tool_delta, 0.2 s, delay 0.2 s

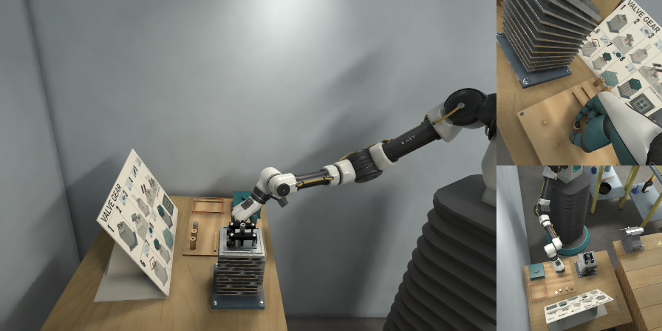R 36 682 856, 1 100 1, -88 1 -48, 13, tips 15 27 125, 15 67 126, 6 43 74, -10 40 66, -21 39 60. Base. Camera 698, 3 43 90, 100 -8 0

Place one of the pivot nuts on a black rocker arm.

R500500500500500500491t500506500i501493500m500500499r500500500l500500500 B500500500
